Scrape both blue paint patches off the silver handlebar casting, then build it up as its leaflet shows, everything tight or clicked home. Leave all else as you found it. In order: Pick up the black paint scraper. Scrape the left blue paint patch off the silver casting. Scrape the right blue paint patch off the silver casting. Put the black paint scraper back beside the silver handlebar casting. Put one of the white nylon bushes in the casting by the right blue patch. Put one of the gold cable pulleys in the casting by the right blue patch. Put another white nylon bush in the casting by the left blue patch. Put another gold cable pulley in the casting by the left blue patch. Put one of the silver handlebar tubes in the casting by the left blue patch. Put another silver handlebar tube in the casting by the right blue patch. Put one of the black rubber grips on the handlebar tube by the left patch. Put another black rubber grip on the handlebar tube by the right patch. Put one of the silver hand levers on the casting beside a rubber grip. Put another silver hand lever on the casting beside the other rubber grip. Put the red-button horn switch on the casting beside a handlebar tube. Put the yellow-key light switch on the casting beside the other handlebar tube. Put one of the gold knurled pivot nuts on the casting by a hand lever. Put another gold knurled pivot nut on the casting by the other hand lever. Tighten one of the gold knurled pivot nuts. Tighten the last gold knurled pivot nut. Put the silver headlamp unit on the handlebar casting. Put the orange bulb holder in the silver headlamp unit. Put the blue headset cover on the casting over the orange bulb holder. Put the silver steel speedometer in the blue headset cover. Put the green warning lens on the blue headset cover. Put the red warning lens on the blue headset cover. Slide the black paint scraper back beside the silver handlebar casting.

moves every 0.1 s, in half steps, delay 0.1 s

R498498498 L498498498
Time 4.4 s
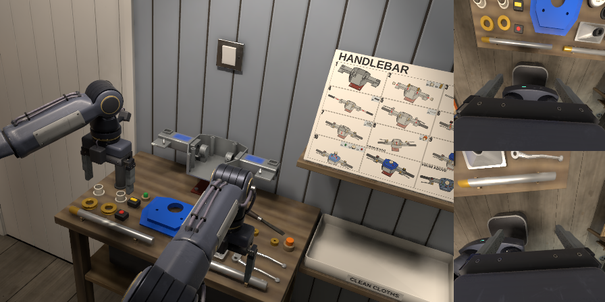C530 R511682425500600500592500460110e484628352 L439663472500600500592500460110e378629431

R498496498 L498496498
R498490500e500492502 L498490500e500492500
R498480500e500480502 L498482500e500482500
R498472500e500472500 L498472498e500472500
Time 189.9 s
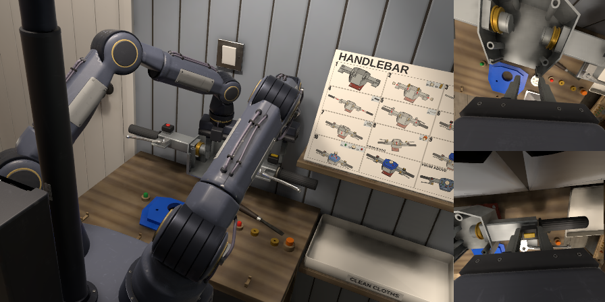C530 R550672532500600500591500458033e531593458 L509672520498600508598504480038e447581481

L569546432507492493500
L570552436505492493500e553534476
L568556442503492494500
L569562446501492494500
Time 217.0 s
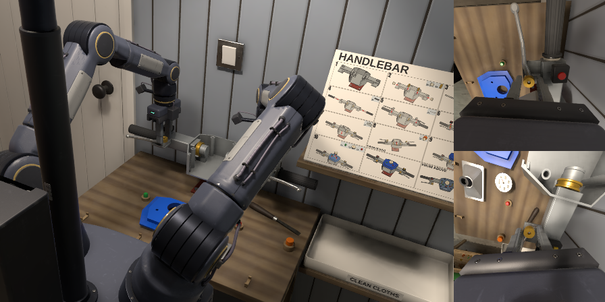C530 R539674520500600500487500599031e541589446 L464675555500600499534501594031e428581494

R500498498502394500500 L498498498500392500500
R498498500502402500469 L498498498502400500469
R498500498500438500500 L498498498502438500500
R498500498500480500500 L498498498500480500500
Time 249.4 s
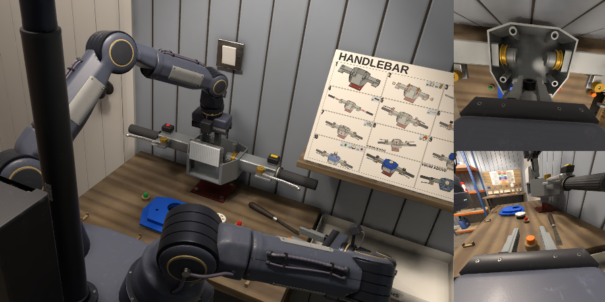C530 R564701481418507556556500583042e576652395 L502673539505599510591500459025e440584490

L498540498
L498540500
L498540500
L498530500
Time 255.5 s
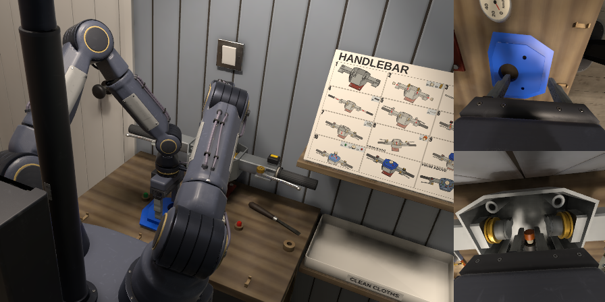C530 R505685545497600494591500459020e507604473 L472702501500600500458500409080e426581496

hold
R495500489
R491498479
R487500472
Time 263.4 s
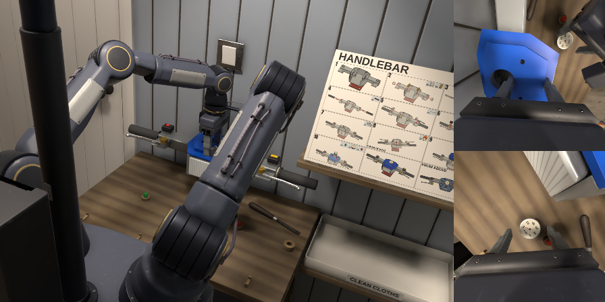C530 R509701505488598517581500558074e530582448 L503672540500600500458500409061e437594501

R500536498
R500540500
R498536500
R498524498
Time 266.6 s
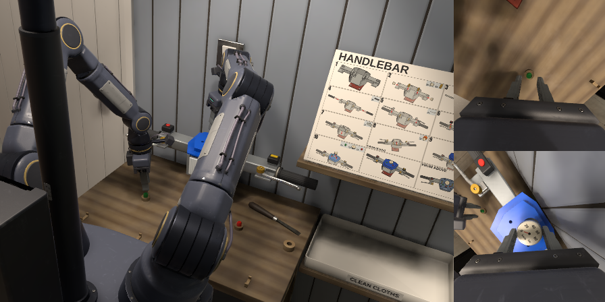C530 R507660552488598516581500558054e517593464 L453703530510599501510500400032e406583502

R502506498
hold
hold
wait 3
R500498496 L502498498
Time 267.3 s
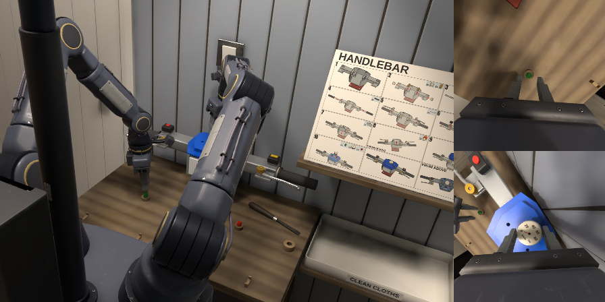C530 R507663553488598517581500558054e518594465 L453703530510599501510500400032e406583502

hold
hold
hold
R500502496
R502506496
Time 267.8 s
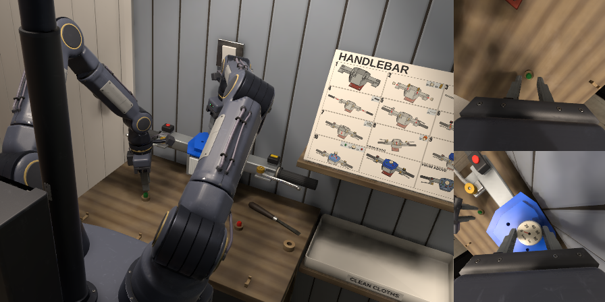C530 R507663553488598517581500558054e518594465 L454703530510599501510500400032e406583502

R502510498
R500510498
R500506498
hold
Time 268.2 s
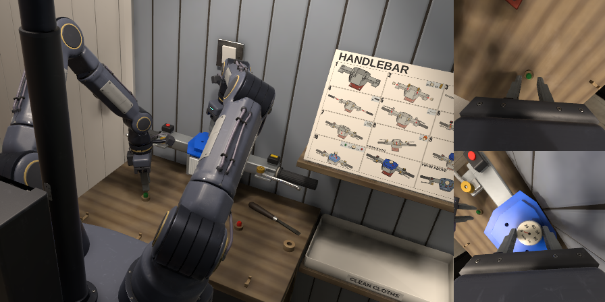C530 R508666553488598517581500558054e519595465 L454703530510599501510500400032e406583502

hold
R500512496
R500524496
R500530498
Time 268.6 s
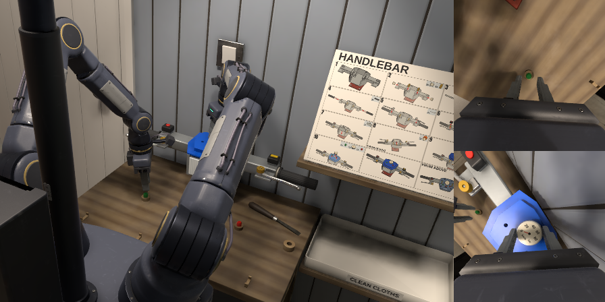C530 R507668553488598517581500558054e519595465 L453703530510599501510500400032e406583502

R500530496
R500532496 L500500500
hold
hold
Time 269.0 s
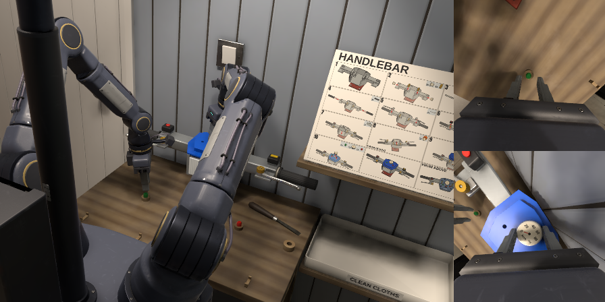C530 R507669553487597518582500558054e519596465 L453703530510599501510500400032e406583503

R500526496
R500510496
R500492496
R500490496
R500488496
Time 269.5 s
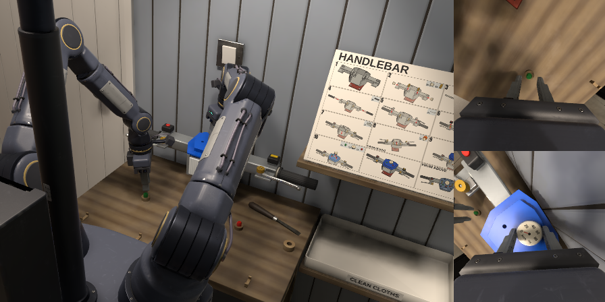C530 R507669553488598517582500558054e519596465 L453703530510599501510500400032e406583502

hold
hold
L498516498
L498532498
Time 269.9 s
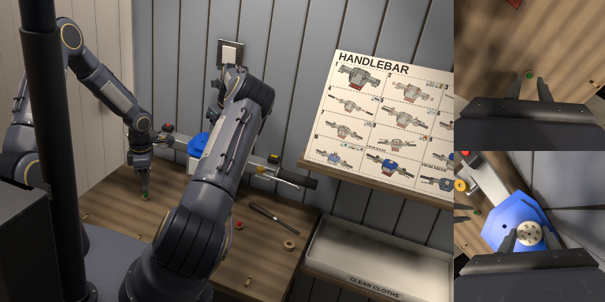C530 R507669553488598517581500558054e519595465 L453703530510599501510500400032e406583502

L498538498
L498536498
L499524496
R500490496500500500516 L500510498500500500468
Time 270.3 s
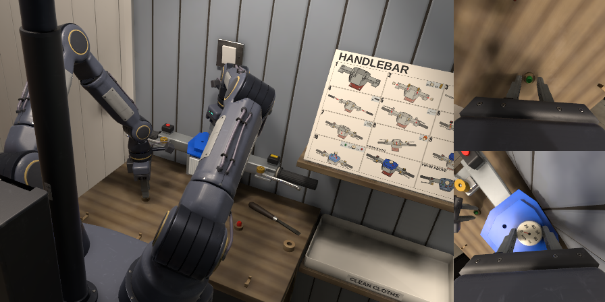C530 R507669553488598517581500558054e519595465 L453712530510599501510500400032e409588506

L500502498
hold
hold
hold
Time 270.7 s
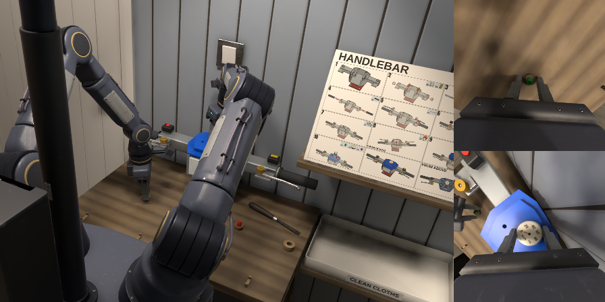C530 R508668553488598518581499558061e519595465 L453712530510599501510500400023e410589506

hold
R500500496 L500496498
R500476496 L500476498
R501454490500502500500 L500454498
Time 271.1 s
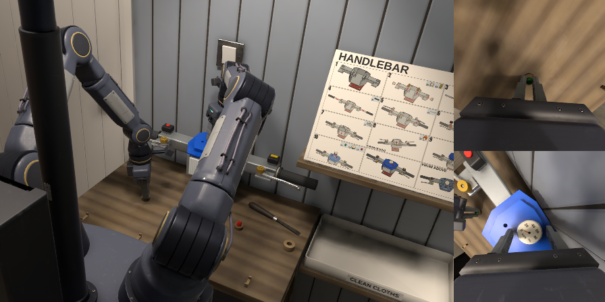C530 R508667553488598517581500558070e518594465 L453712530510599501510500400013e409587505

R506464470498504500500 L506440501500496500500
R514488449496508498462 L516432504500490500500
R521508424496510498500 L533422510500484500500
R528516405496510498500 L549416514498482500500
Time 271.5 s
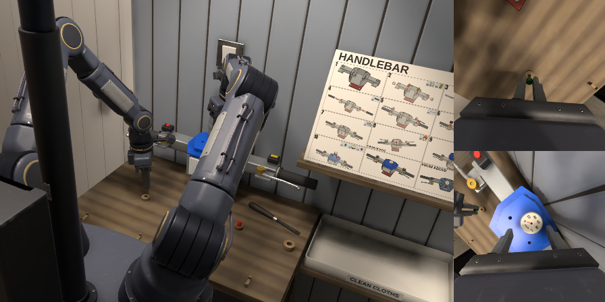C530 R510661545490598516584500555070e521585457 L455698531510599501515500401013e407580500

R531528395494512497500 L560414519498480502500
R529540395492512497500 L564416522500480502500
R528554403495510495500e524476455 L566418524500480500500
R529564411497510496500 L567420528500480498500
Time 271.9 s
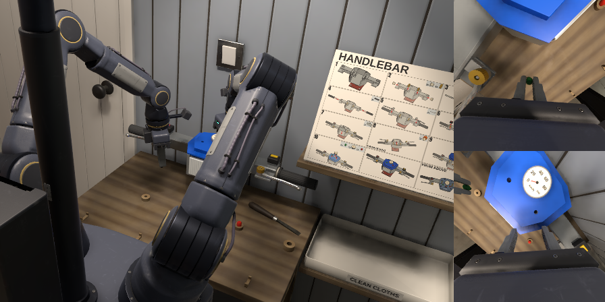C530 R516669524493599513588500547037e527576444 L468680535509600502530499404013e412577495

R528574423496510498500 L571426531502480500500
R528580435496510498500 L571432531502478500500
R529590443496510498500 L571438533502478500500
R528588455498510500500 L565450532502480500500
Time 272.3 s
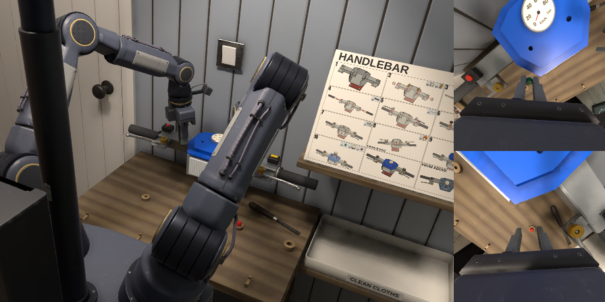C530 R523686508497599512592498540032e530577442 L484664543509600504545500411013e422579495

R518580470498508502500 L553470527502482498500
R508566483496506501500 L538490519500482498500
R501538492 L521518511500488500500
R500510498 L506536503500494500500
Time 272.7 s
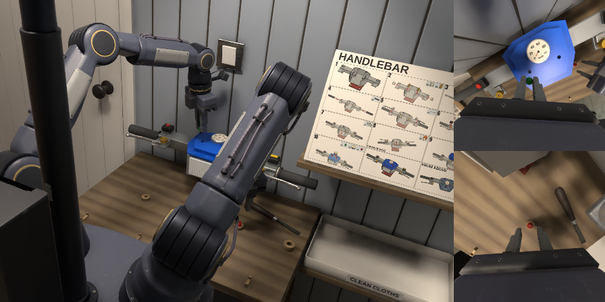C530 R526703502496599509594500535032e533583448 L495659548508600505557500417013e431584496

L498526500
hold
L498500498
hold
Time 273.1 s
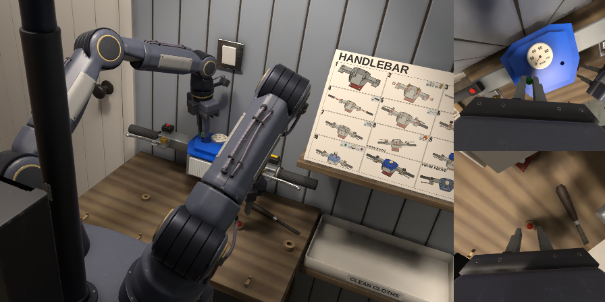C530 R526703502496599509594500535032e533583448 L495664548508600505558500418013e431585497

hold
hold
R498498500 L498498498
hold
R496498500
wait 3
L496506498
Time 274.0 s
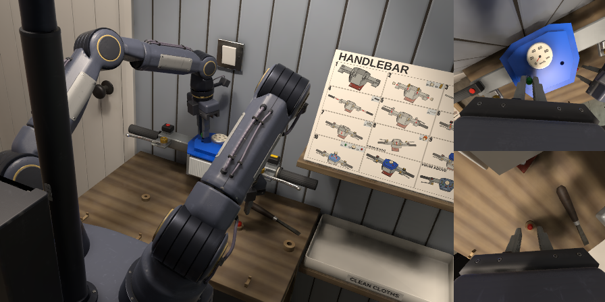C530 R526703503496599509594500535032e532583448 L495664548508600505558500418013e431585497

L496514498
L498516498
L498514498
hold
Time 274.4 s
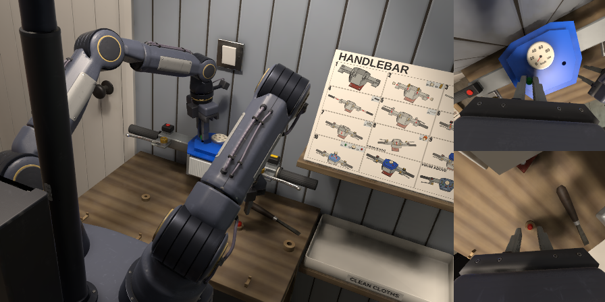C530 R526703503496599509594500535032e532583448 L495667548508600505558500418013e431586497

hold
hold
L498510498
L498520498
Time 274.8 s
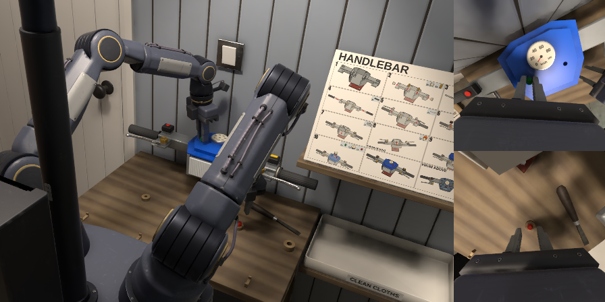C530 R526703503496599509594500535032e532583448 L495668548508600505558500418013e431586498

L498524498
L496532498
hold
L496532498
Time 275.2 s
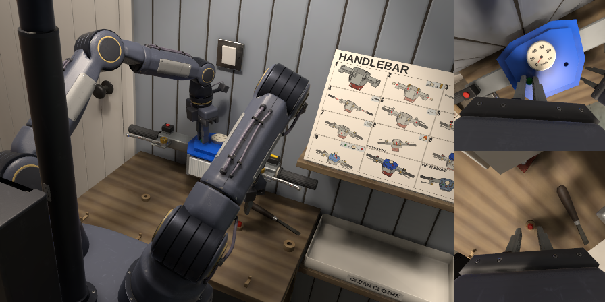C530 R526703502496599510594500535032e533583448 L495669548509599507558500418014e432586498

hold
L496526498
L496510498
R500498500 L496494498
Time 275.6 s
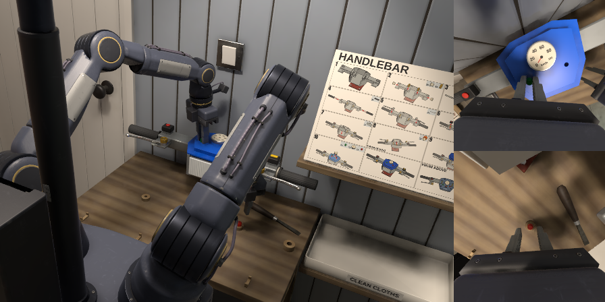C530 R526703502496599509594500535032e533583448 L495669548509599506558500418013e432587498

L496490498
hold
hold
hold
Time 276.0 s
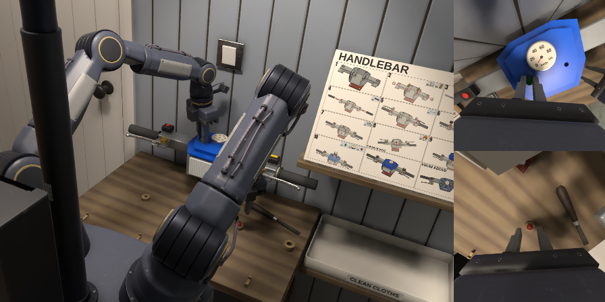C530 R526703503496599509594500535032e533583448 L495669548508599506558500418013e432586498

R498516498
R498534498
R498540498
R500536498
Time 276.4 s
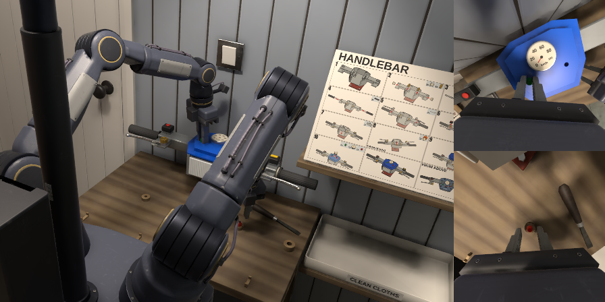C530 R526708503496599509594500535032e533585450 L495669548508599506558500418013e431586498

R500524498
R498510498502500500468 L496490498500500500510
L496490498500500500509
hold
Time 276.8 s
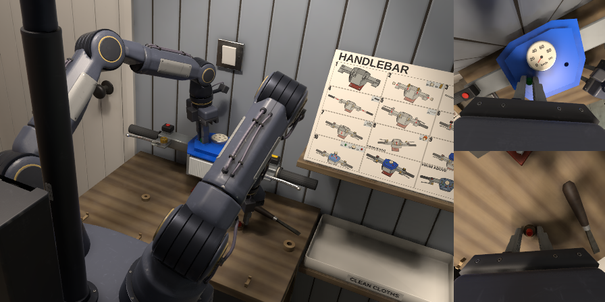C530 R526712502496599510594500535032e533589453 L495669548509599506558500418013e431586498

hold
hold
L500502498500500502500
hold
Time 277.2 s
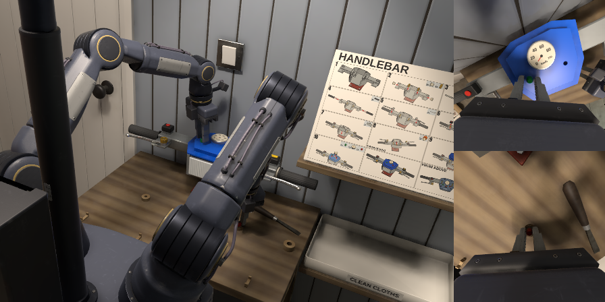C530 R526712502496599510594500535013e533589453 L495668548508599506558500418022e431586498

L498502498
R498496500 L496496498
R498476500 L498474498500498500500
R498452500 L497454496
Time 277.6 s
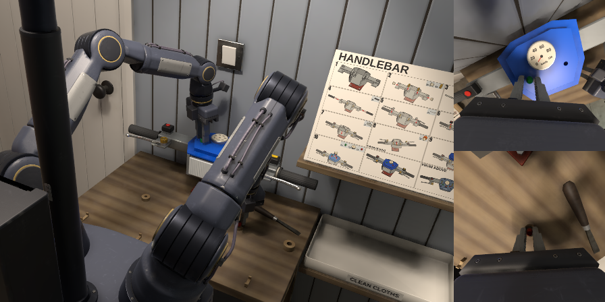C530 R526711503496599510594500535013e533588452 L495666548508600506558500419022e431585497

R496432501504502499500 L481460490496492498500
R493422507508506497500 L462480481493486495528
R487414523506510499500 L439490472492482497500
R483406538502510500500 L422490462492480497500
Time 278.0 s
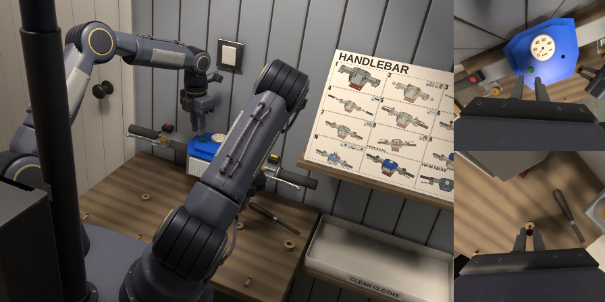C530 R525694505498599514595498531013e530578443 L487660544510600503565496425025e424579494

R485408553498510502500 L413492457492478499500
R486412563498512502500 L407494454492476501500
R484416569498512500500 L407494454494476503500
R479418572498512500500 L405494454496476503500
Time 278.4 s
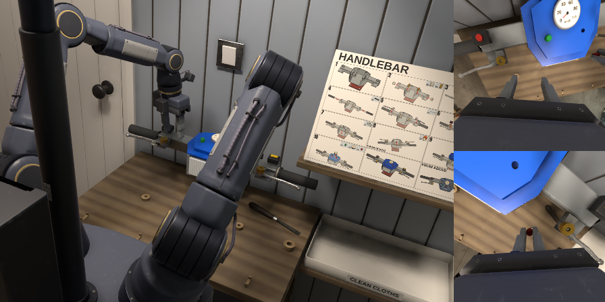C530 R522677516498599513597499524013e527575442 L470659536510600499576492436050e413572489

R471428573498512500500 L407496452499476506500
R466436576498512500500 L407498452501474508500
R470454567498512502500 L417498456503476510500
R477474558498510502500 L428500461503478510500
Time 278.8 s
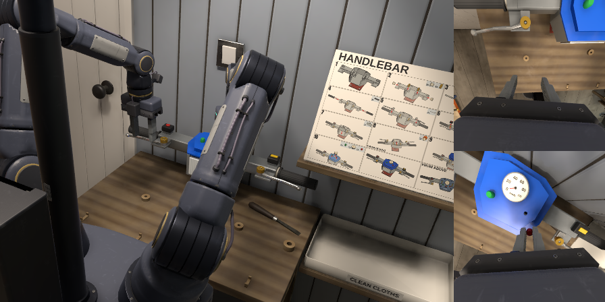C530 R516661533499599511599499515013e520578450 L450659526505600501587496451050e399564478

R488506535500506500500 L459500477503488506500
R496528514500504500500 L487498492
R500524504 L499498496500500502500
hold
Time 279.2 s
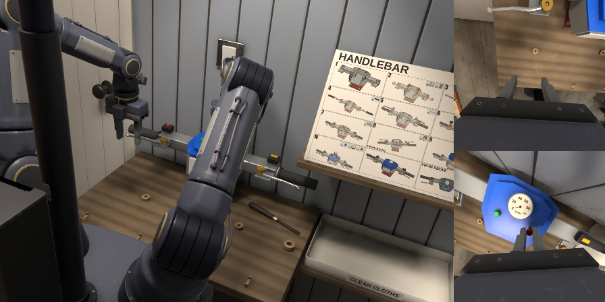C530 R513663540499600510599500510013e516584458 L442659522502600503591500458050e394561472

L500498498
hold
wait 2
R502498496
L502498498
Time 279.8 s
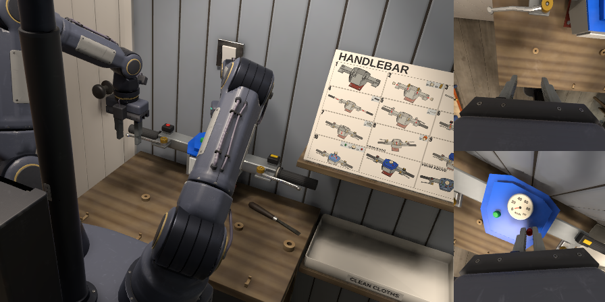C530 R513664540499599510599500510013e516584458 L442659523501600503591500458050e394561472

hold
hold
hold
R500508498
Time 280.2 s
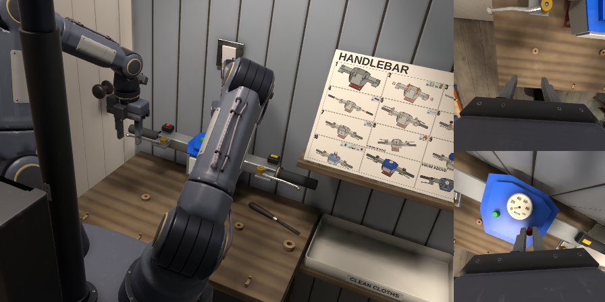C530 R513664540499599510599500510013e516584458 L443659523501600503591500458050e394561472

R502516498
R502516498
R500514498
R498508498
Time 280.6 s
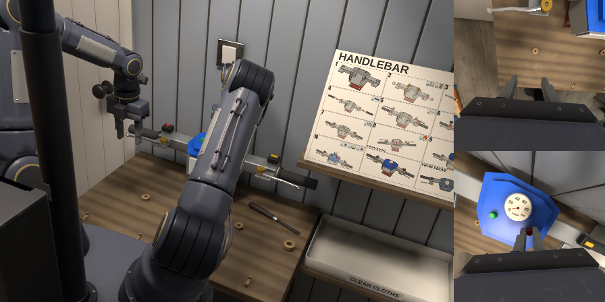C530 R514667540499599510599500510013e517585459 L443659523501600503591500458050e394561472

hold
hold
hold
R500508498
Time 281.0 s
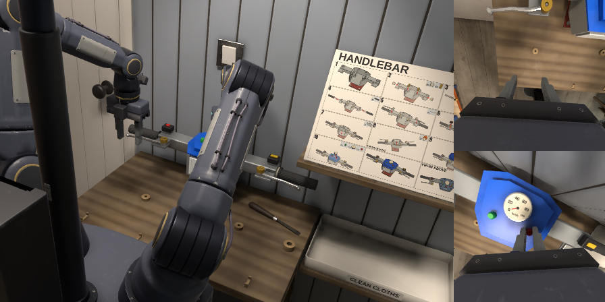C530 R514668540499600510599500510013e517586459 L443659523501600503591500458050e394561472

R500518498
R500524498
R500532498
R500534498
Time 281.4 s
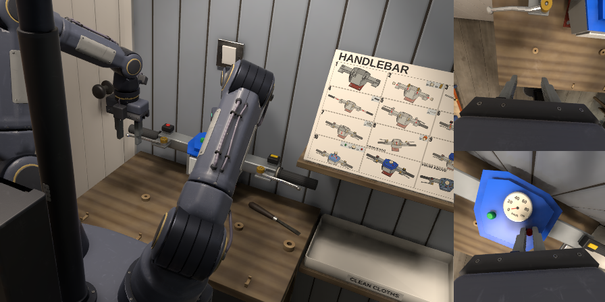C530 R514669540499599511599500510013e517586459 L443659522501600503591500458050e395561472

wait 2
R500528498
R500512498
R500496498
R500492498
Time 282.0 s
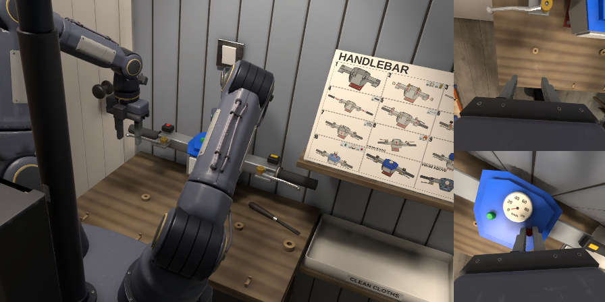C530 R514669540499599511599500510013e517586459 L443659522501600503591500458050e395561472

hold
hold
hold
R500492498500502500510
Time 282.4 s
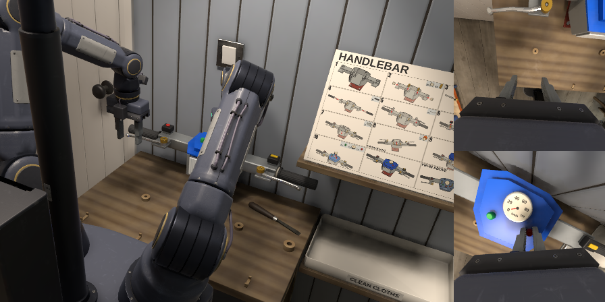C530 R514669540499599510599500510013e517586459 L443659523501600503591500458050e394561472

R500492498500502500509
hold
hold
hold
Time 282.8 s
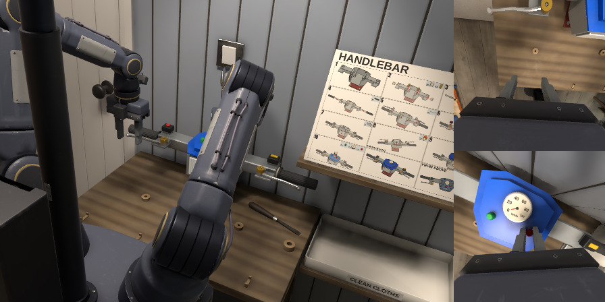C530 R514669540499599510600500510022e517586459 L443659523501600503591500458050e394561472

R499500496
R498498498
R498476498
R501456492500502500500
R505460478500508504500
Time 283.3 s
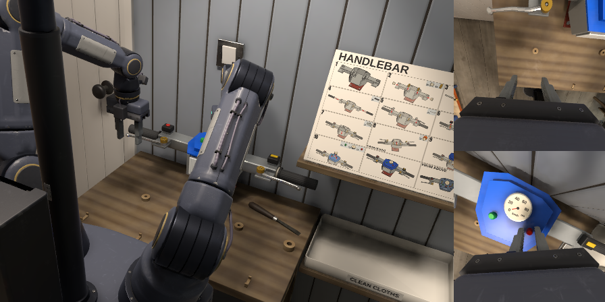C530 R514666540499600510600500510022e516585459 L443659523501600503591500458050e394561472

R511480459499514508528
R518490436497518510500
R522492416497520510500
R526492404495522507500
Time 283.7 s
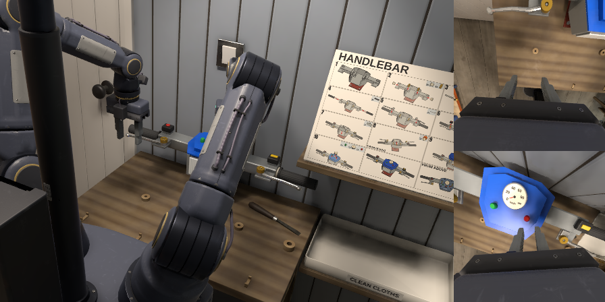C530 R516660532495599509600505500022e519579451 L443659523501600503591500458050e394561472

R528492401493522505500
R527492398494524503500
R526494400494524501500
R527496396494524497500
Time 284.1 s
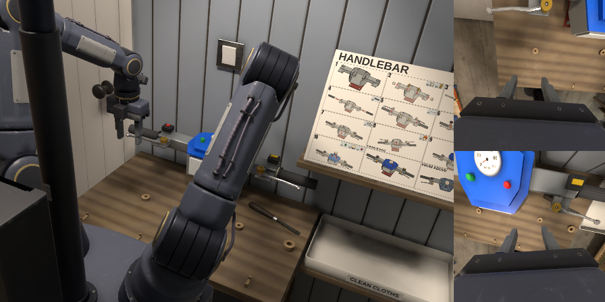C530 R522659511492599507598509483050e524569435 L443659523501600503591500458050e394561472

R524498400495524493500
R522498406495524489500
R520500418496522487500
R512500451495514491500
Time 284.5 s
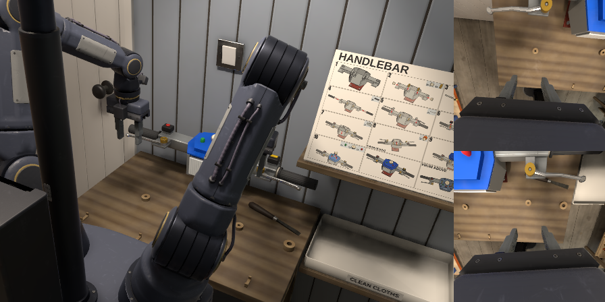C530 R528659487499600505593503463050e523561415 L443659522501600503591500458050e394561472

R504500482
hold
hold
R500518496504522519500
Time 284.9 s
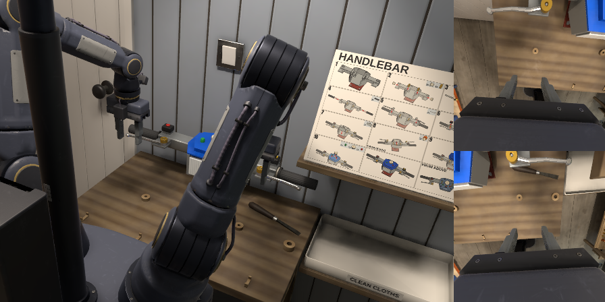C530 R529659483502600503591500459050e522561414 L443659523501600503591500458050e394561472

R504540497508546535500
R508548499509556541500
R508546503509556539494
R509546505509556539500
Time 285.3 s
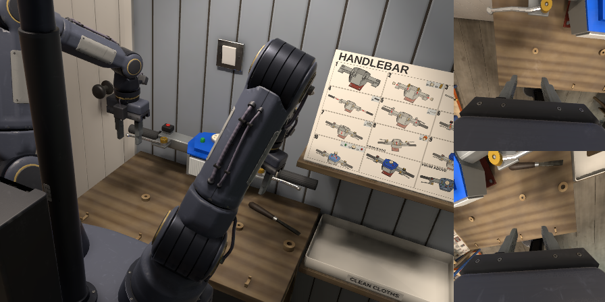C530 R530667483479597511570523432050e528564416 L443659523501600503591500458050e394561472

R509544507508556537500
R513546512508556537500
R514546514506556537500
R518548518504556537500
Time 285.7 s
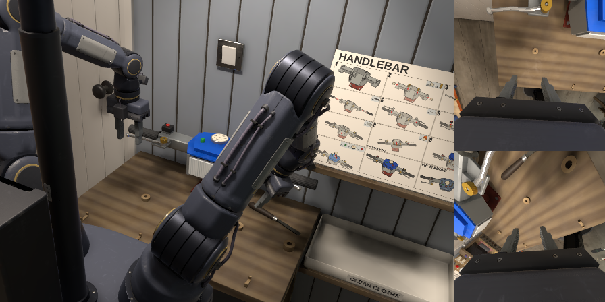C530 R533678486461587529526541413044e538570419 L443659523501600503591500458050e394561472

R519552525504556537500
R523554529503556539500
R528556536503558539500
R533554544501556538500
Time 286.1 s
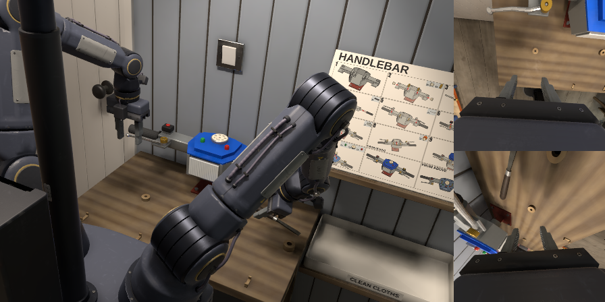C530 R537688491454576547482543412044e548579422 L443659523501600503591500458050e394561472

R534552553501554538500
R539550563501558538500
R542546570500558536500
R541538574500554534500
